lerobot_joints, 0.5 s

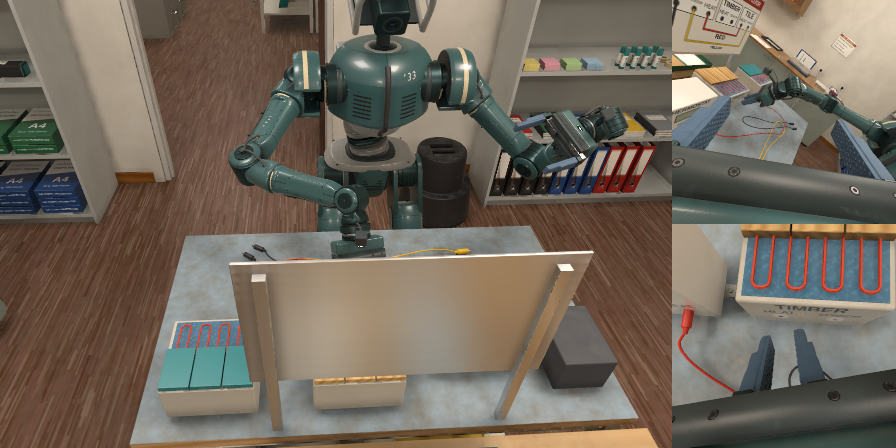R joints 71 30 -74 87 -133 72 42, 622 -116 104, 56 8 -82, 24 -97 7, 23. L joints 37 39 14 98 -66 89 -16, 464 271 366, 29 -95 -9, -88 -30 37, 110. Torso joints 414. Base. Camera 1347 -248 913, -76 7 -64, 9 100 1
{"right_j1.pos": 70.9, "right_j2.pos": 29.6, "right_j3.pos": -73.8, "right_j4.pos": 87.2, "right_j5.pos": -132.6, "right_j6.pos": 71.6, "right_j7.pos": 42.4, "right_grip.pos": 21, "left_j1.pos": 36.8, "left_j2.pos": 39.2, "left_j3.pos": 13.7, "left_j4.pos": 98.1, "left_j5.pos": -65.7, "left_j6.pos": 88.8, "left_j7.pos": -16.4, "left_grip.pos": 100, "t1.pos": 414.0, "forward.pos": 0.0, "left.pos": 0.0, "turn_left.pos": 0.0}

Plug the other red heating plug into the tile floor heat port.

{"right_j1.pos": 67.9, "right_j2.pos": 51.4, "right_j3.pos": -69.5, "right_j4.pos": 89.6, "right_j5.pos": -115.0, "right_j6.pos": 59.9, "right_j7.pos": 9.3, "right_grip.pos": 19, "left_j1.pos": 36.8, "left_j2.pos": 39.2, "left_j3.pos": 13.6, "left_j4.pos": 98.1, "left_j5.pos": -65.7, "left_j6.pos": 88.8, "left_j7.pos": -16.4, "left_grip.pos": 100, "t1.pos": 414.0, "forward.pos": -0.1, "left.pos": 0.0, "turn_left.pos": 0.0}
